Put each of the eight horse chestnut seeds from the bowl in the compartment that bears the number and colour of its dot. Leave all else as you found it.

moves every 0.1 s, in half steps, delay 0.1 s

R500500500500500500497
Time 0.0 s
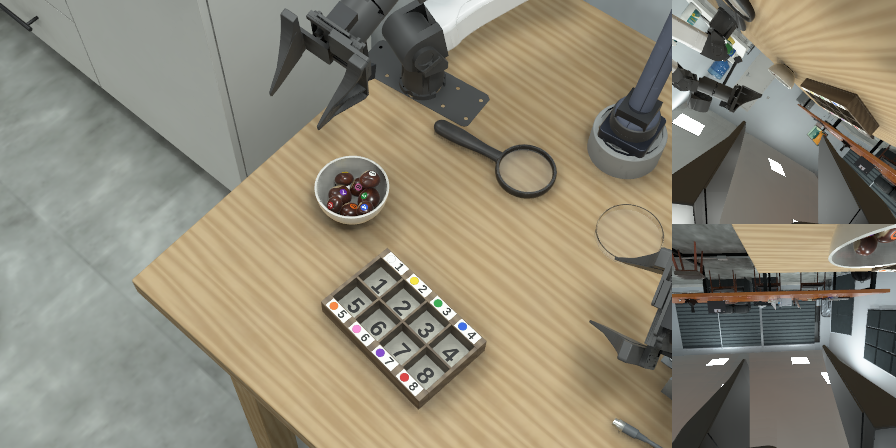C559 R477741429440529425580512441075 L570743368421524557464557426075

R503502497500500496500
R507504495500502489493
R510506489502506480500
R513508486503508471492
R514508483505510465500
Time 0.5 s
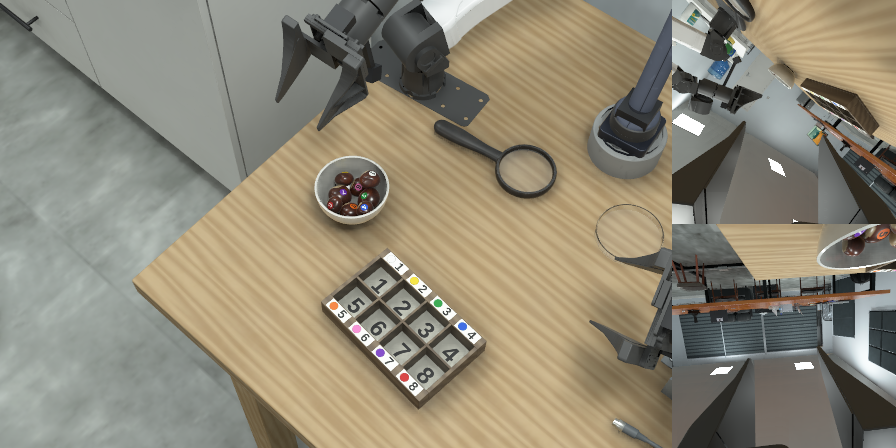C559 R478742428442534426579506439057 L570743368421524557464557426075

R516506482506512463492
R517502479508514464500
R519502479511516465491
R521504478514516466500
R521508478516518467495
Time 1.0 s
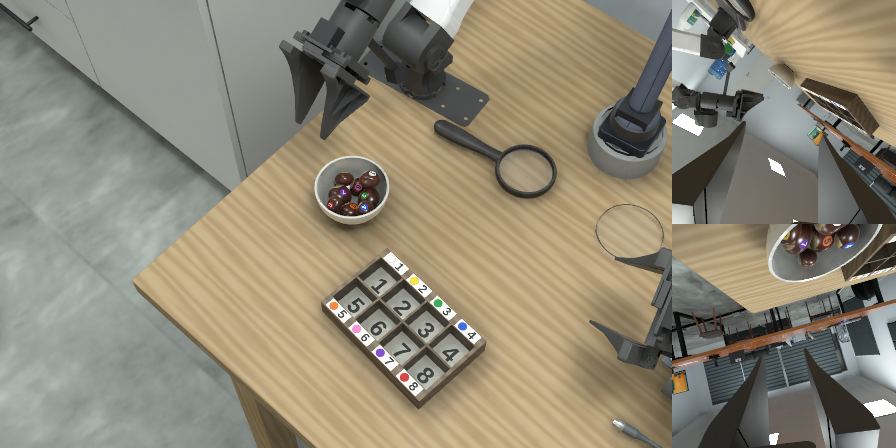C559 R483743423448555435572487432040 L570743368421524557464557426075

R522516475520520470500
R524524474522522475500
R524536474523522482500
R522548475520520487500
R516548482517516493500
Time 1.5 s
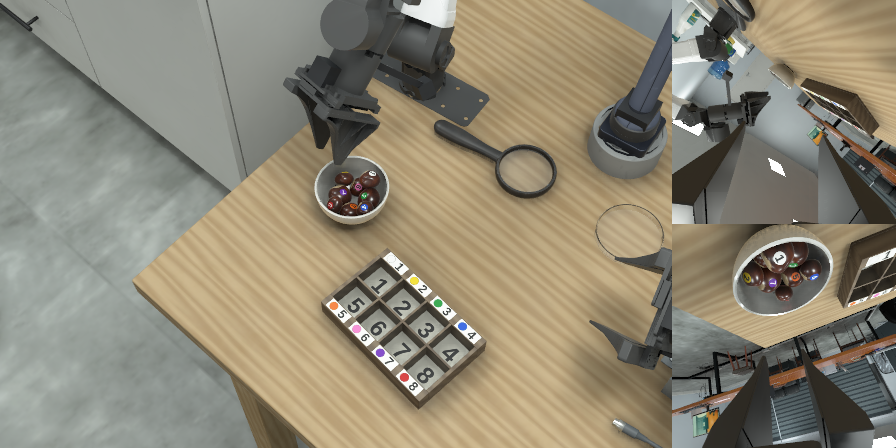C559 R488748417452574453557486419035 L570743368421524557464557426075

R512538486511512495500
R506524493506506498500
hold
R499504498
hold
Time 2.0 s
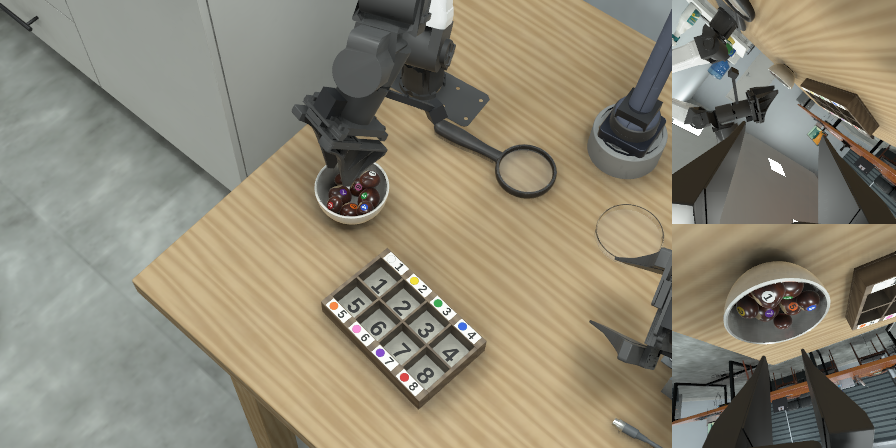C559 R491755415453579461552490415035 L570743368421524557464557426075

hold
R496510495
R493526490500504500500
R489540485498506501500
R488546483
R489546485
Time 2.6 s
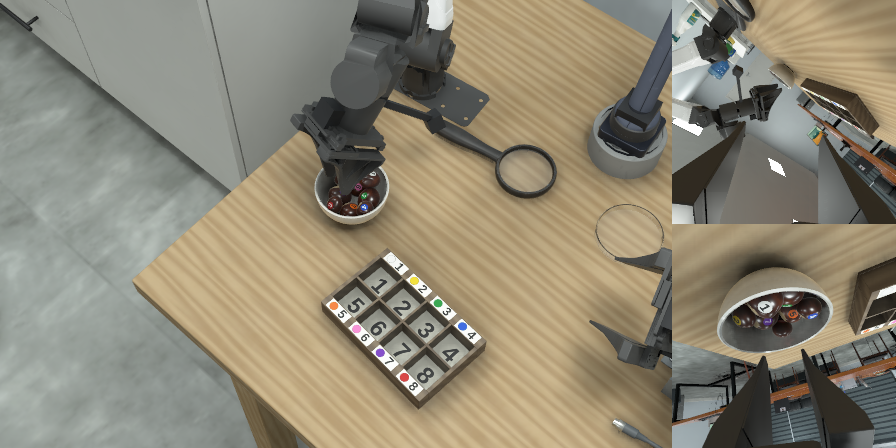C559 R490759413452579462551490414035 L570743368421524557464557426075

R491542489
R492534492
R495524493
R498514494
R499508498
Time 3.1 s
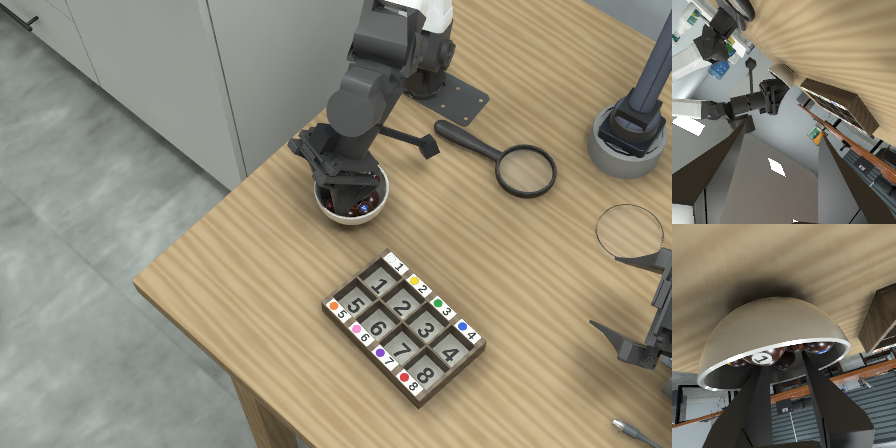C559 R488768411451579462550490414035 L570743368421524557464557426075

hold
R503504501502500499497
hold
R503504503502500499497
hold
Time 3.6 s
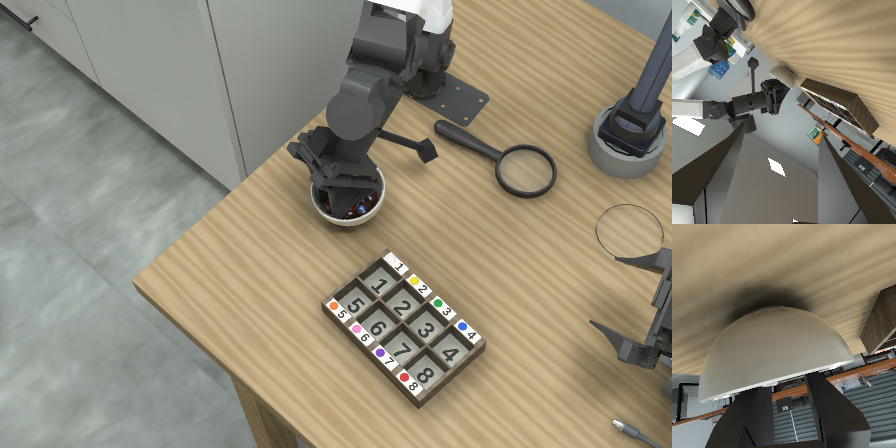C559 R487769410451578462550490414032 L570743368421524557464557426075

R502504504501500497497
hold
R503504503502500499497
hold
R502502504502500499497
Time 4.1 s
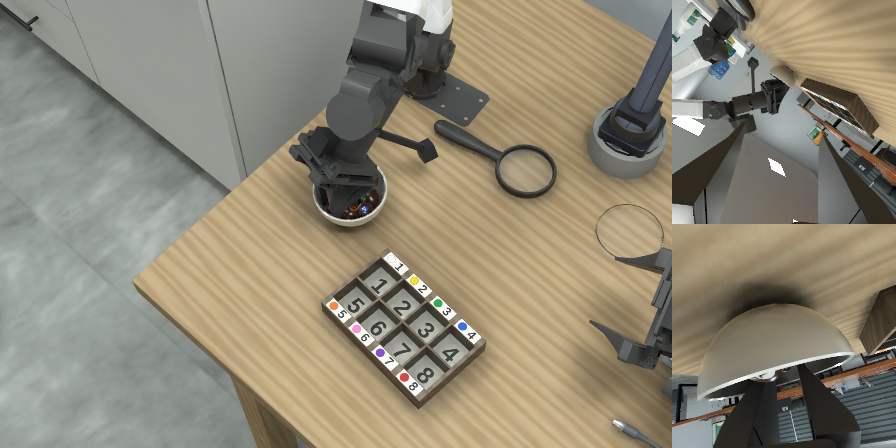C559 R488769410451578462550490414023 L570743368421524557464557426075

hold
R502502504502500499497
hold
hold
R504492505502500499497
R510476509
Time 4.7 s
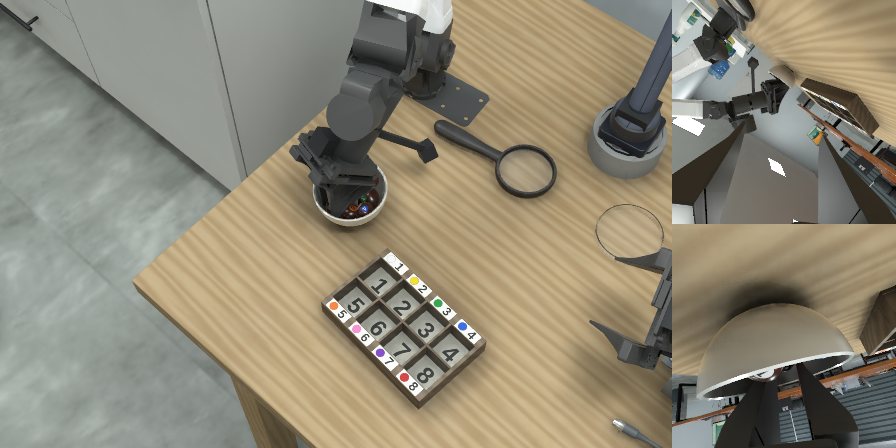C559 R488769410451578462550490414021 L570743368421524557464557426075

R516454513
R522436515
R519442514500500500497
R511468510
R502490506500502500500
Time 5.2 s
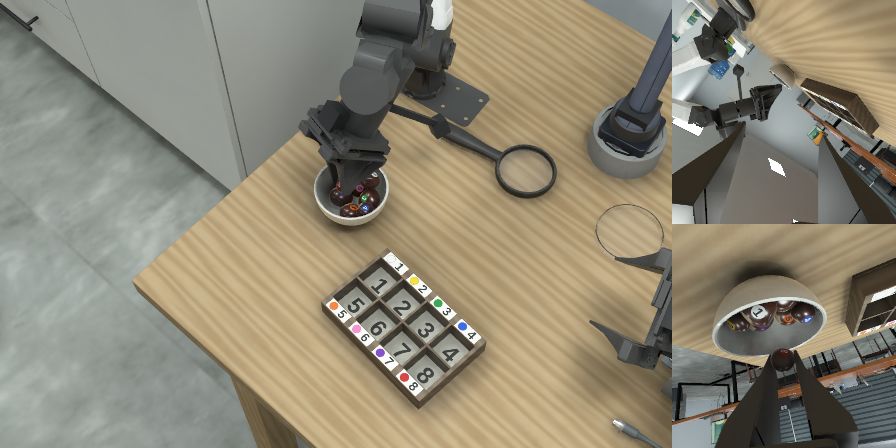C559 R492758413451579462551490414021 L570743368421524557464557426075

R499496503
hold
R506496484501500502500
R517494458502498504500
R526494430502496504500
R532494408502494506500
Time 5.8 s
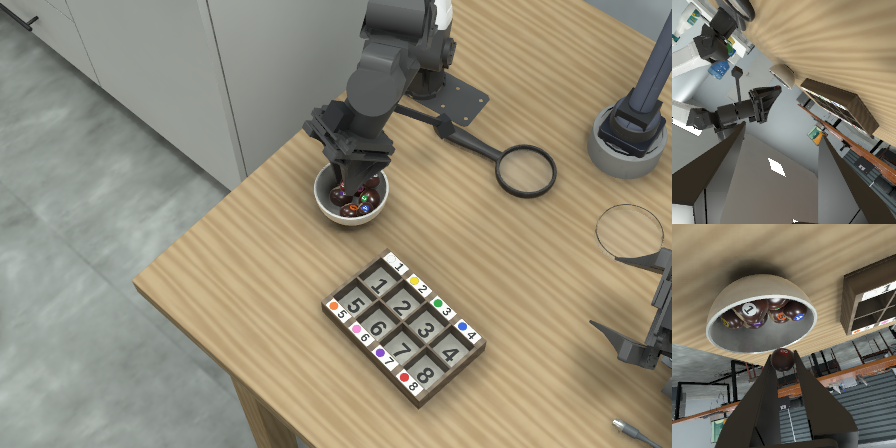C559 R493757410451579462551491415021 L570743368421524557464557426075

R537496393501492506500
R538496390501492506500
R539498389501492506500
R540500387501492506500
R543504388501492506500
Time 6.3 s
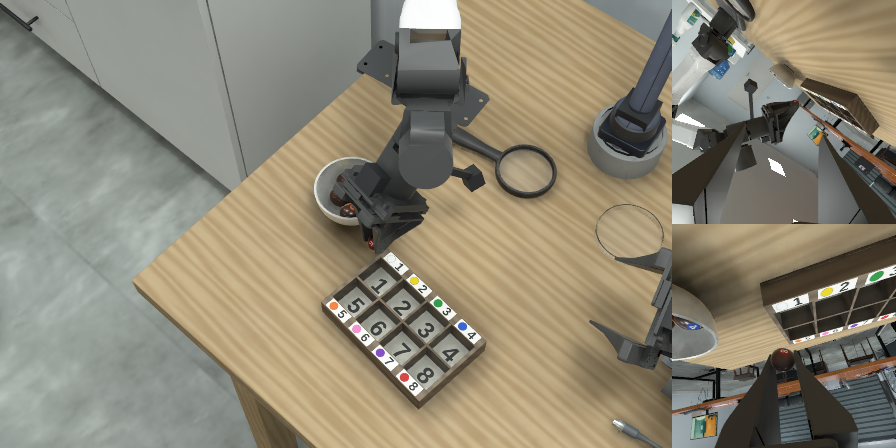C559 R502756386450577461557495418021 L570743368421524557464557426075

R542508390501492506500
R541516397502492506500
R542522401502492506500
R536524417502494506500
R525524437502496506500
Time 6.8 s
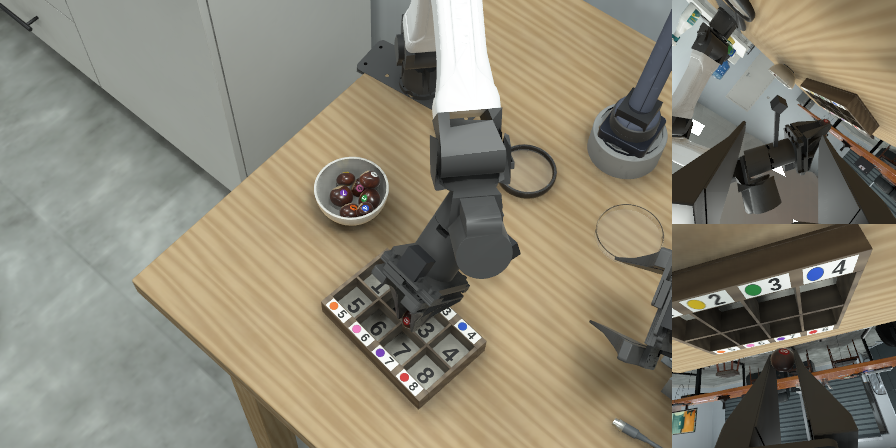C559 R512758361450575457563498423021 L570743368421524557464557426075

R516518461
hold
hold
hold
R497516497
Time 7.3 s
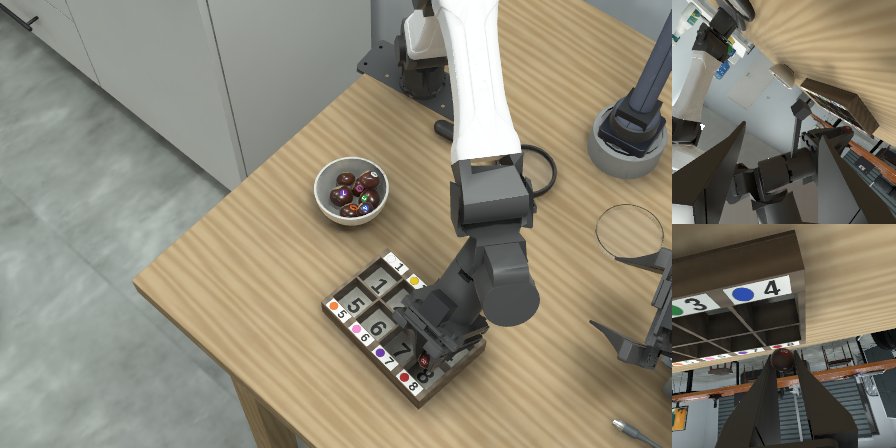C559 R516761352449575457565500424021 L570743368421524557464557426075

R496532495
R497540497498500501500
R497538497
R497530499
R497522499
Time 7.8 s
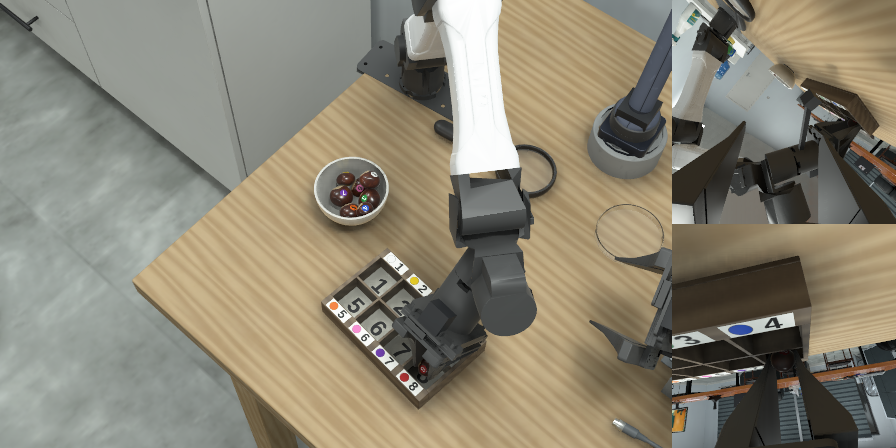C559 R516768352449574457565500424021 L570743368421524557464557426075

hold
hold
hold
R498504501500500500504
hold
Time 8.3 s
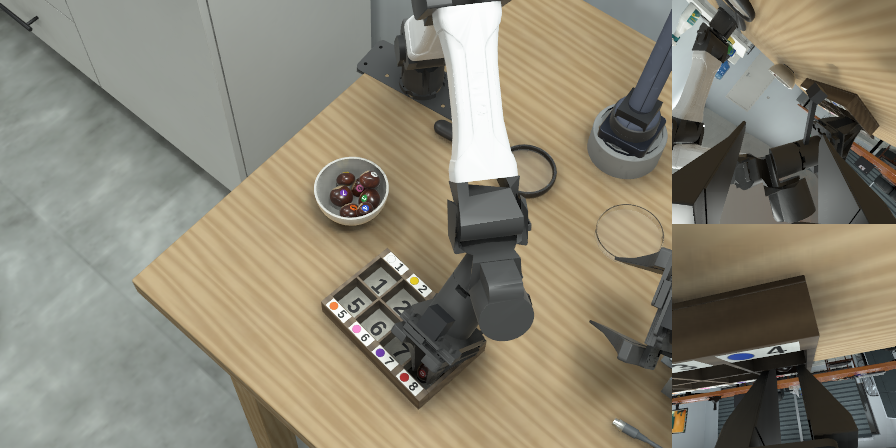C559 R515770352449574457565500424021 L570743368421524557464557426075

R500502500
R500492500
R502480499
R503462501
R501448508
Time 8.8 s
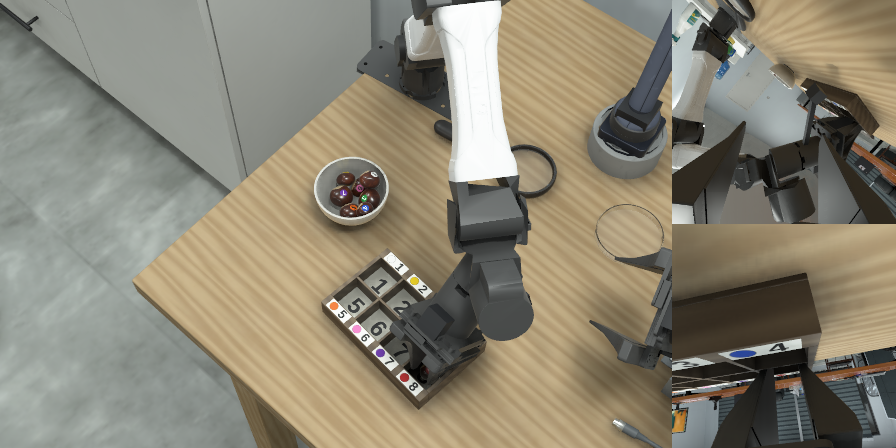C559 R516769352449574457565500424025 L570743368421524557464557426075

R494442535500500496500
R485444565502500490504
R479460594503498488500
R476478611505496487505
R475492620505496487500
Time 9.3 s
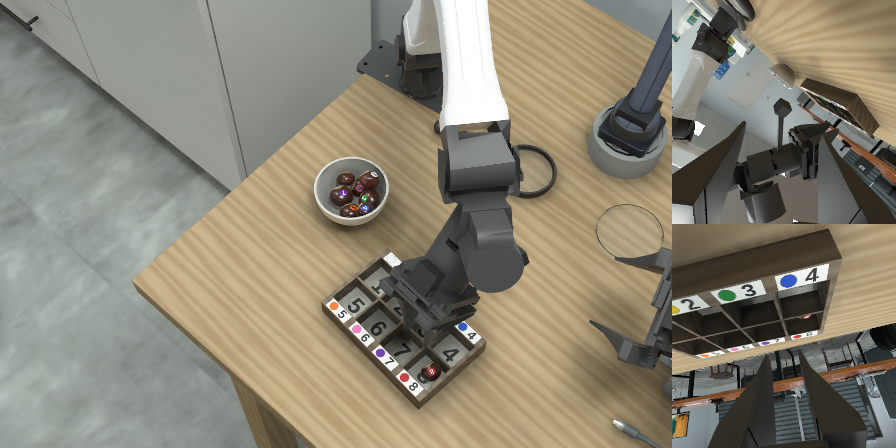C559 R513757362453577457565497424029 L570743368421524557464557426075

R474496622504496485504
R475498620504496485500
R476498621504496485500
R478500625504496485500
R480502624504496485500
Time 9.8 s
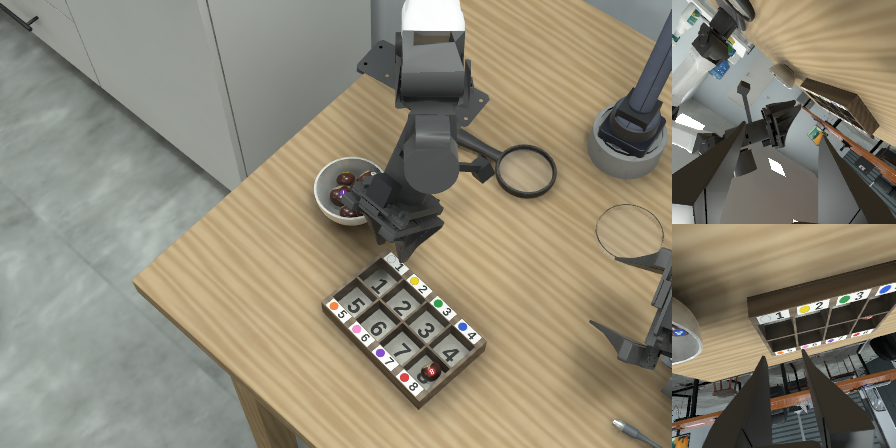C559 R507756390463583458566492425036 L570743368421524557464557426075

R478508621505496487500
R478510610505496487500
R482510590504496489500
R488508568502496490500
R495506539
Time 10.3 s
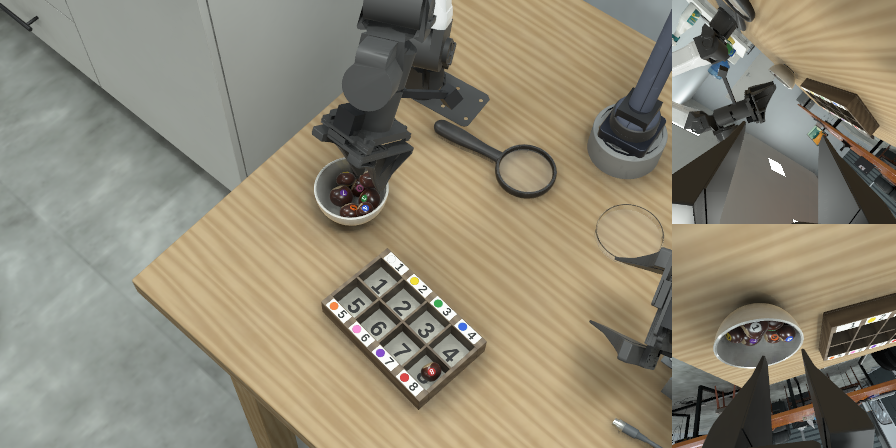C559 R501757415472587460567488427036 L570743368421524557464557426075

hold
R503502507
hold
R503504503
R503516503
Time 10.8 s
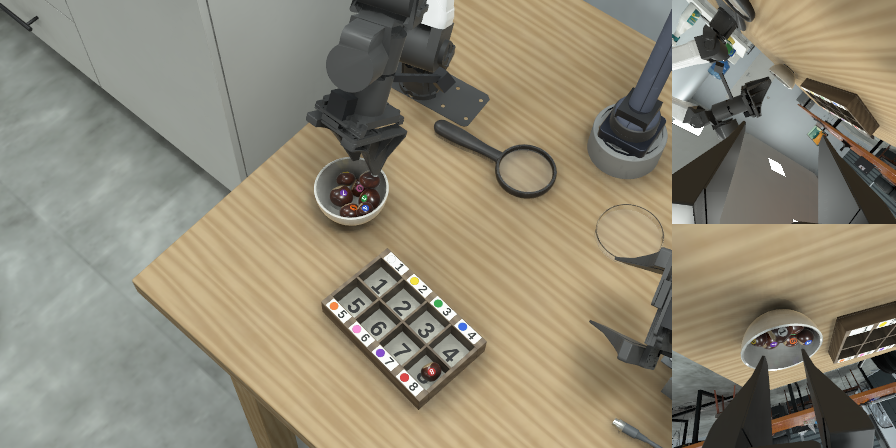C559 R500757420475588460567486427036 L570743368421524557464557426075

R504530500502500499500
R506536498
R505536496
R500530496500500500500
R498522496
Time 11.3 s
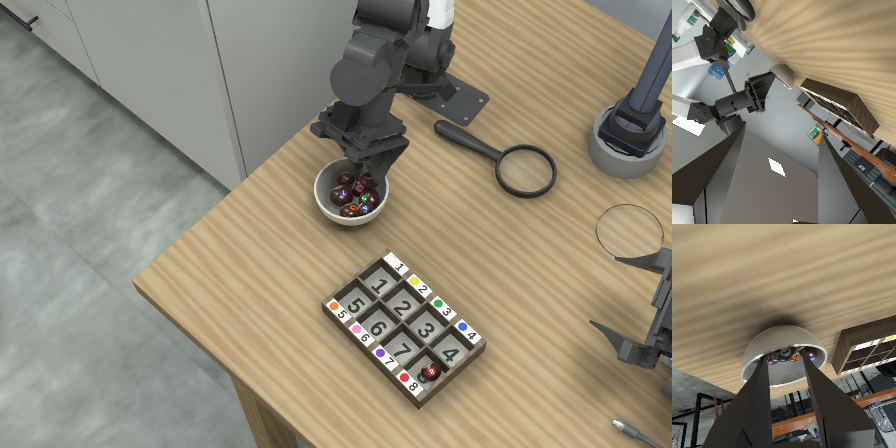C559 R501763420475589461567487427036 L570743368421524557464557426075

R500514500
hold
hold
R502504504502500499497
hold
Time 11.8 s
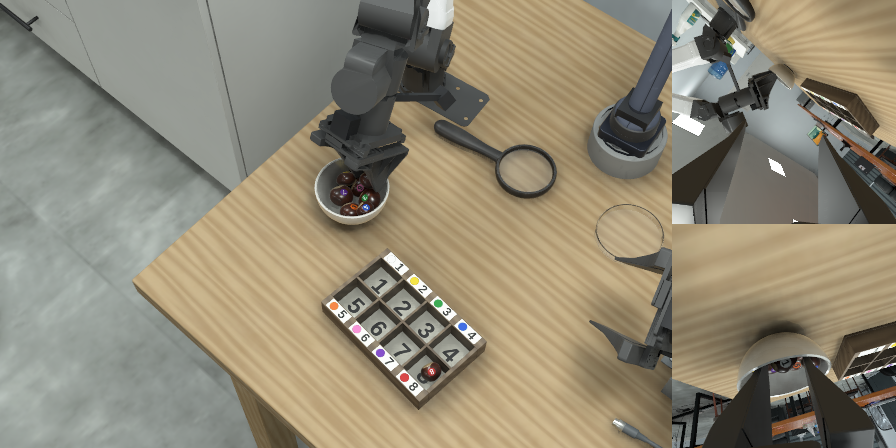C559 R501766419475588460567486427036 L570743368421524557464557426075

R502504506502500499497
hold
R502502504502500499497
hold
R502502504502500499497
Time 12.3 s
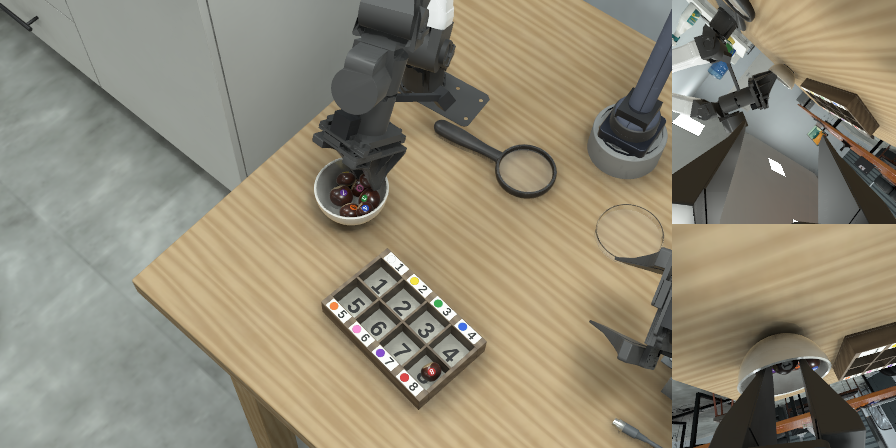C559 R501766419475588460567486427028 L570743368421524557464557426075

hold
R502500504502500499497
R499488503
R496472502
R490454498
R488446497
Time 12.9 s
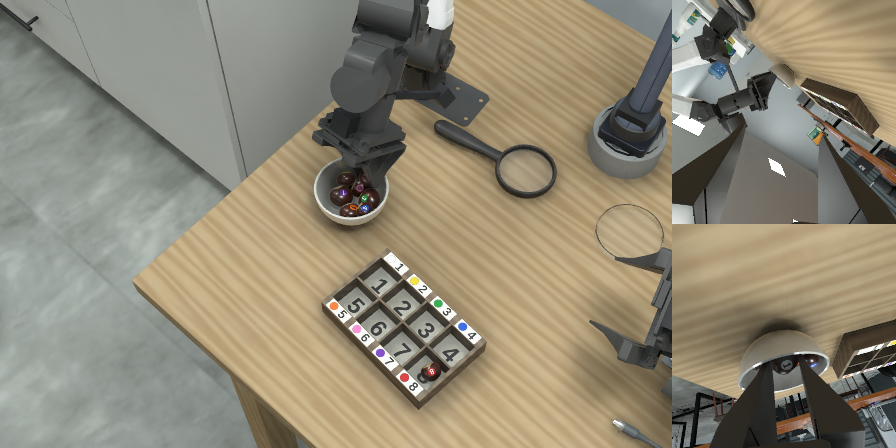C559 R500764419475588460567487427027 L570743368421524557464557426075

R492460497
hold
hold
R500498500
R501498497500496500500
R503496477499486503500
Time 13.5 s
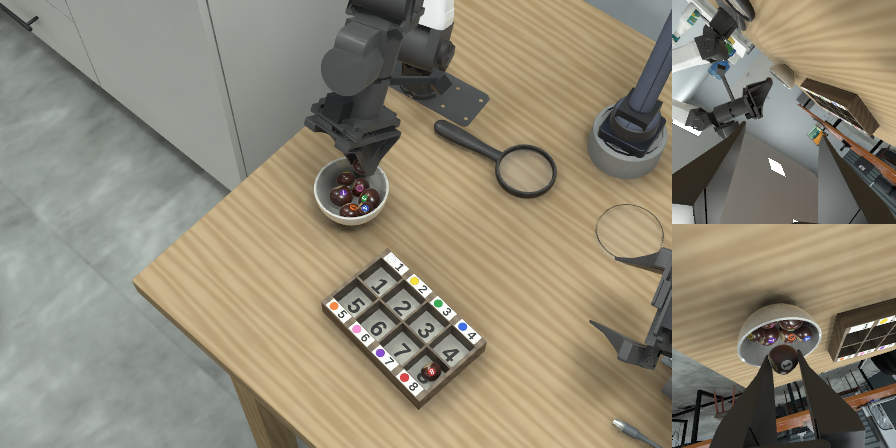C559 R499757419475588461567487427027 L570743368421524557464557426075

R506494454498474505500
R507494436497464508500
R509494431495460509500
R510496428495460509500
R510498428495460509500
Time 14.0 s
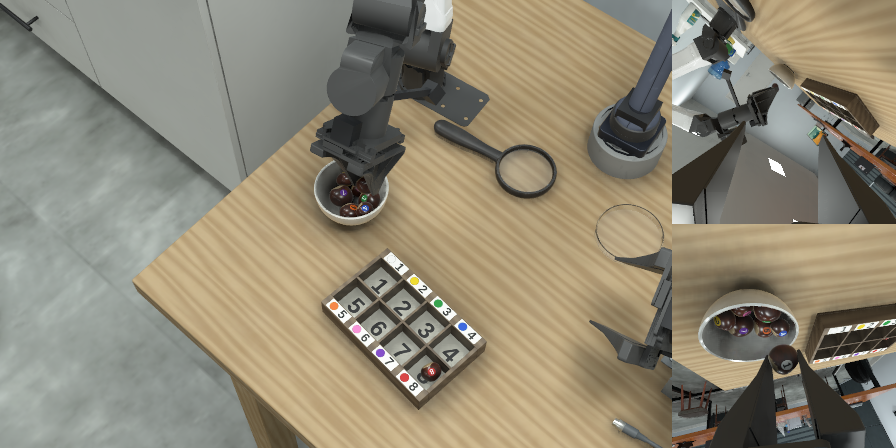C559 R500756409480587455581489443027 L570743368421524557464557426075

R509502429495460509500
R507508431495460509500
R509516431493460509500
R509522431492460508500
R508524438494464507500
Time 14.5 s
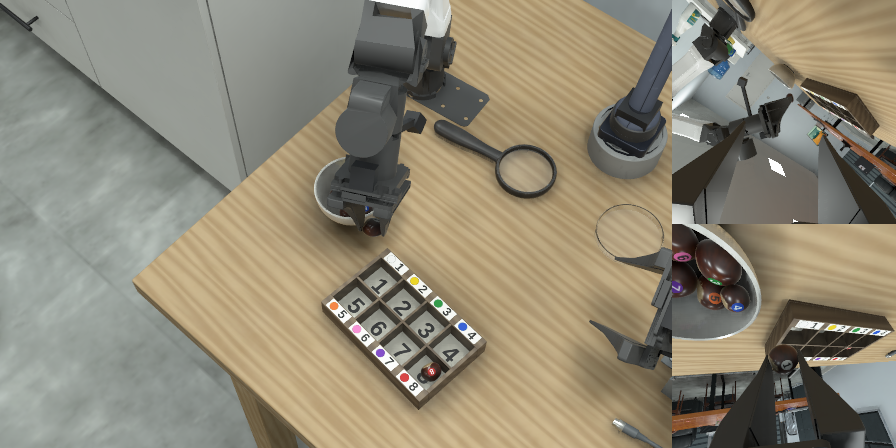C559 R502757393490584447596494471027 L570743368421524557464557426075

R506522449496470506500
R504516468497482503500
hold
R501500493498496501500
hold
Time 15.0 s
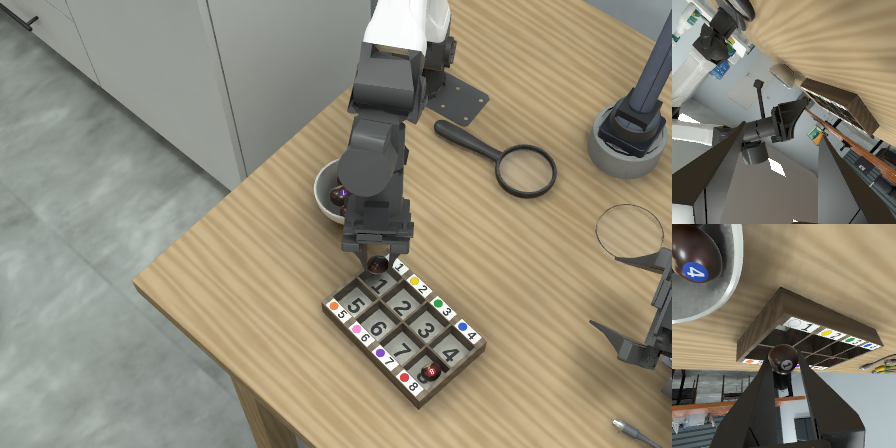C559 R504762384497583444599497490027 L570743368421524557464557426075

R500500496
R502510495
R505520491
R504526494
R502526495
